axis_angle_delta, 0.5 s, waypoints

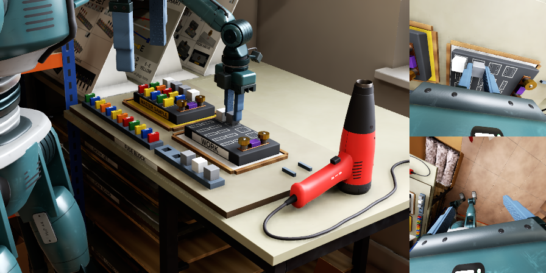R 404 -300 1249, 0 0 -100, 0 -100 0, 110. L 352 481 859, -1 0 -100, 78 -63 -1, 25. Base. Camera 700 -1094 1491, -24 89 -40, 96 26 1

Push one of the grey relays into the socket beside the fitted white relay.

right position: 0.0 0.1 0.0; rotation: -0.52 0.85 0.00 0.1
left position: 0.0 0.0 -1.3; rotation: -0.61 0.23 -0.76 0.1; gripper: 0.0
base: 0.0 0.0 0.0
